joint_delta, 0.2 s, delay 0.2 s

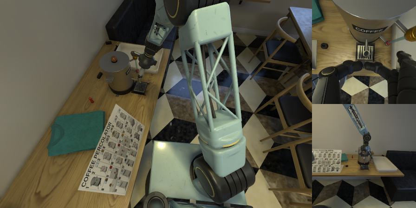R joints -28 37 -5 104 38 33 2, 674 368 207, 5 33 -94, 99 -15 0, 1, tips 0 -15 157, 30 100 175, 0 10 159, -30 99 175. Torso joints 571. Base. Camera 8 209 926, 50 4 -86, 8 -100 0

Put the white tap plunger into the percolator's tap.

R513525510484504489483499t500503498i500500500m500495497r500500500 B500500500
